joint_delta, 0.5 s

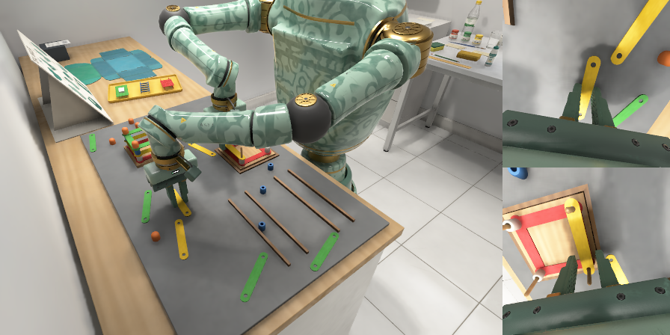R joints 102 19 -103 112 -120 92 -23, 398 -32 53, 0 1 -100, 100 -1 0, 30. L joints 89 9 -87 56 113 -102 -12, 605 68 23, 0 -1 -100, 100 -2 0, 17. Torso joints 280. Base. Camera 757 610 550, -44 -64 -63, -82 58 -2

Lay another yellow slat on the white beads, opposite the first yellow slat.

R553512525508546534452500 L548544505596561441577492 B500500500
